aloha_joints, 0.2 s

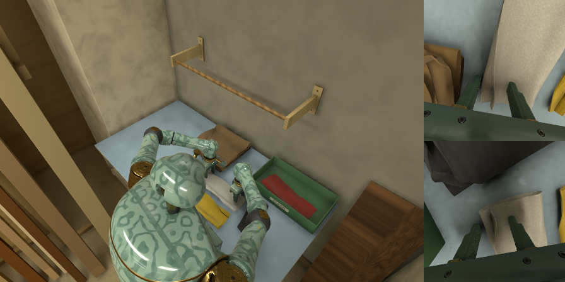R joints 71 -17 -84 45 97 -102 -1, 464 119 14, -5 -1 -100, -99 -10 5, 48. L joints 73 60 -90 99 102 -89 -17, 437 341 14, -5 1 -100, -99 -11 5, 46. Torso joints 351. Base. Camera -81 -388 1158, 42 57 -70, 79 -62 -2
[1.268, 1.045, -1.569, 1.724, 1.786, -1.548, -0.291, 0.42, 1.239, -0.303, -1.459, 0.792, 1.690, -1.779, -0.025, 0.44, 0.351, 0.000, 0.000, 0.000]

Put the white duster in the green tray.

[1.265, 1.049, -1.571, 1.729, 1.787, -1.547, -0.291, 0.37, 1.235, -0.293, -1.463, 0.817, 1.690, -1.782, -0.009, 0.37, 0.351, 0.000, 0.000, 0.000]
